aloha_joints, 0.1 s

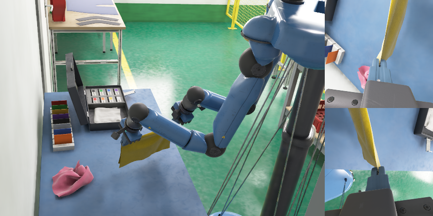R joints -56 10 107 -28 -108 -18, 402 78 173, 43 -16 -89, 79 -42 46, 2. L joints 23 9 109 23 -101 -133, 524 308 173, 37 -26 -89, -79 42 -45, 2. Torso joints 745. Base. Camera -99 1463 1102, 33 -80 -50, -91 -42 8
[0.395, 0.152, 1.905, 0.399, -1.770, -2.328, 0.02, -0.969, 0.179, 1.868, -0.488, -1.888, -0.318, 0.02, 0.745, 0.000, 0.000, 0.000]

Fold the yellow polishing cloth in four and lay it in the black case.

[0.395, 0.153, 1.905, 0.399, -1.770, -2.328, 0.04, -0.969, 0.179, 1.868, -0.488, -1.888, -0.318, 0.04, 0.745, 0.000, 0.000, 0.000]
